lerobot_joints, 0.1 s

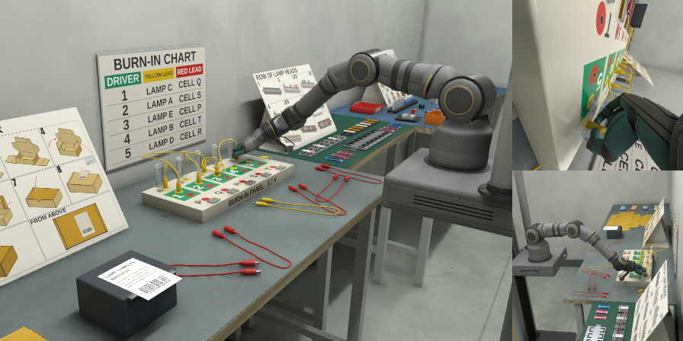R joints 9 73 -6 58 -86 -48 -9, 709 -3 47, 81 -1 -59, 0 100 -1, 1, tips 13 29 90, 15 47 93, 6 38 52. Torso joints 585. Base. Camera -141 1209 499, 51 -80 -32, -84 -54 2
{"j1.pos": 8.9, "j2.pos": 73.5, "j3.pos": -5.8, "j4.pos": 58.0, "j5.pos": -86.4, "j6.pos": -48.4, "j7.pos": -8.6, "grip.pos": 2, "thumb_x.pos": 12.5, "thumb_y.pos": 28.8, "thumb_z.pos": 90.4, "index_x.pos": 15.2, "index_y.pos": 47.3, "index_z.pos": 93.0, "middle_x.pos": 5.5, "middle_y.pos": 38.4, "middle_z.pos": 52.2, "t1.pos": 584.7, "forward.pos": 0.0, "left.pos": 0.0, "turn_left.pos": 0.0}

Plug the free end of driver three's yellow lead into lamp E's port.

{"j1.pos": 8.9, "j2.pos": 73.4, "j3.pos": -5.8, "j4.pos": 58.1, "j5.pos": -86.5, "j6.pos": -48.3, "j7.pos": -8.4, "grip.pos": 5, "thumb_x.pos": 12.5, "thumb_y.pos": 26.8, "thumb_z.pos": 90.4, "index_x.pos": 15.2, "index_y.pos": 49.3, "index_z.pos": 93.0, "middle_x.pos": 5.5, "middle_y.pos": 38.5, "middle_z.pos": 52.3, "t1.pos": 584.7, "forward.pos": 0.0, "left.pos": 0.0, "turn_left.pos": 0.0}
